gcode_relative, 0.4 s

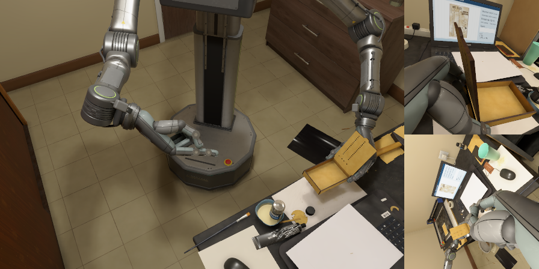R 714 165 442, -61 79 0, 55 42 -72, 0, tips 39 92 113, 34 127 147, 6 48 76, -12 44 70, -26 44 65. L 497 600 105, 50 -53 -69, -73 -68 0, 61, tips 20 -2 149, 19 -103 149, 6 -58 129, -12 -50 67, -26 -49 61. Camera 1180 299 1020, -60 -18 -78, -28 96 -1

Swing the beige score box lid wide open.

T1 G91 G1 X0.0 Y-0.1 Z0.0
T2 G91 G1 X-6.0 Y15.1 Z-58.8 A0.2 B0.4 C0.9 S45.8
